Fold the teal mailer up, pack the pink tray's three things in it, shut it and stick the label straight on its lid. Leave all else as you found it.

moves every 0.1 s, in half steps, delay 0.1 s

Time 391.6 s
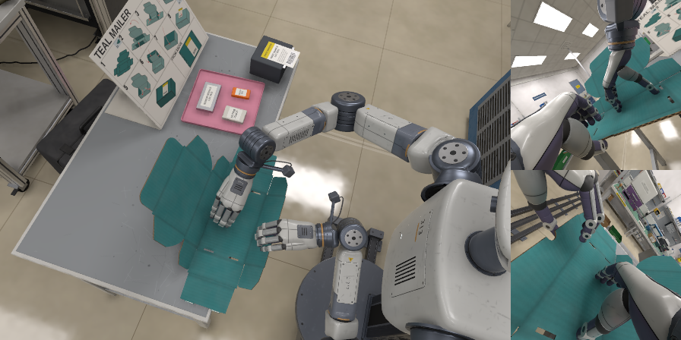C564 R502748339482598504468498405091t514492624i520599626m504598626r488600622l472599605e581718405 L522738318434575499575566501034t512482625i521433625m504432625r488432622l473430609e572762248

Ri501499500 L426474525501500502500t504488498e447480524
Rt501504501 L426492525t505487498e448480516
L439506519t505487498e457484505
L456512514t506487498e466488497
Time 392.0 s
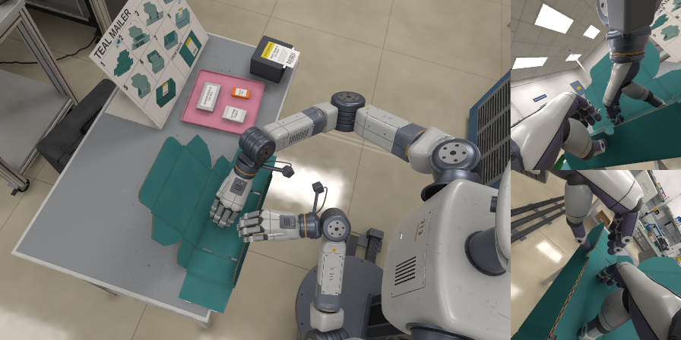C564 R502748339482598504467498406091t514492624i519599625m504598626r488600622l472599605e581718405 L510734322433575499575567501030t513477625i521433625m504432625r488432622l473430609e563759251

L475512508e478492494
L486508504t505491498
hold
Lt503496499
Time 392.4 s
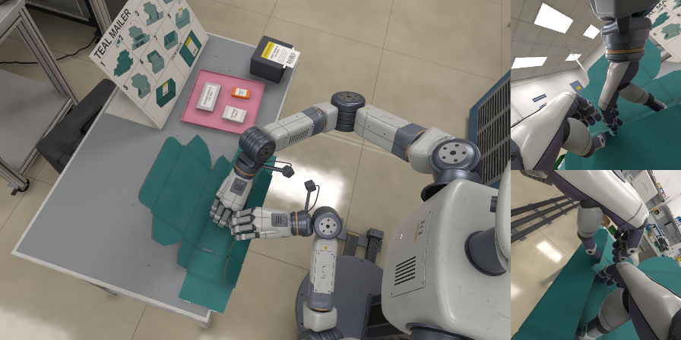C564 R502748339482598504467498406091t513492624i519599625m504598626r488600622l472599605e581718405 L508735322433575499575567501022t516470623i521433625m504432625r488432622l473430609e561758251

Lt502499500i500498500m500498500r500498500l500498500
L508500499t502512501i500487500m500487500r500489500l500487500
L527494493t502515501r500489500
L548498486t502518501r500491500
L561506481t501513500r500496500
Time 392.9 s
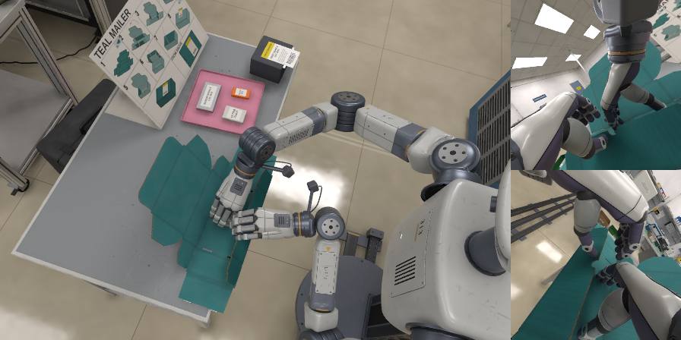C564 R502748339482598504467498406091t514492624i519599625m504598626r488600622l472599605e581718405 L512734321433574500574567501045t517481624i521421626m504421625r488422622l473419609e563759250

L553510476499504494500t500509499e523512477
L530510468500508485500t498502500
L503510462502512475500t497498500
L487510460505516470500t498496500
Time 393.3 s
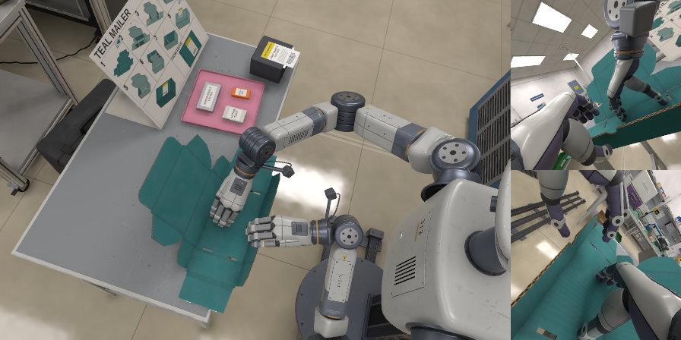C564 R502748339482598504467498406091t514492624i519599625m504598626r488600622l472599605e581718405 L521735316438578502578562499056t517490624i521420625m504420625r488419622l473417609e567761245

L480506458505520465500t499497500
L478504457505520465500
L478504457505520465500
L476504458505518465500e486498473
